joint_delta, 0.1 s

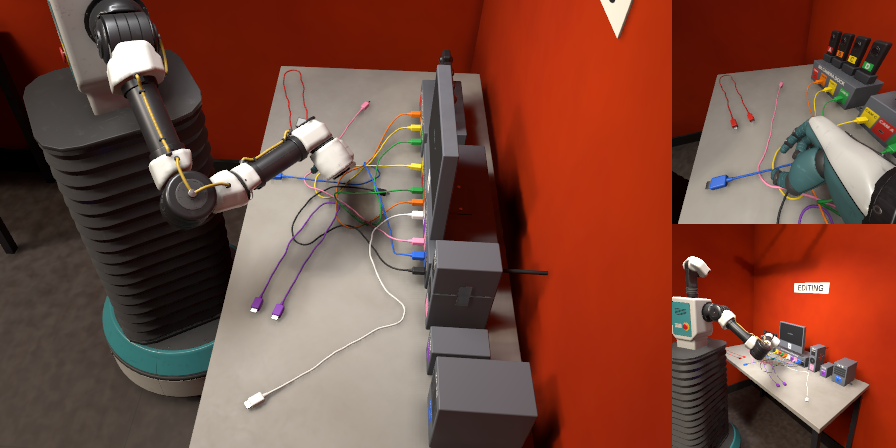R joints -8 55 111 91 -61 -4, 374 -284 71, -24 52 -82, 91 41 -1, 15, tips 15 26 124, 15 68 125, 6 44 74, -10 40 66, -21 39 60. Torso joints 366. Base. Camera -106 -1321 1089, 31 61 -73, 89 -45 0

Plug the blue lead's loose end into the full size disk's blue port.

R567437471513333390499t500500500i500500500m500500500r500500500l500500500
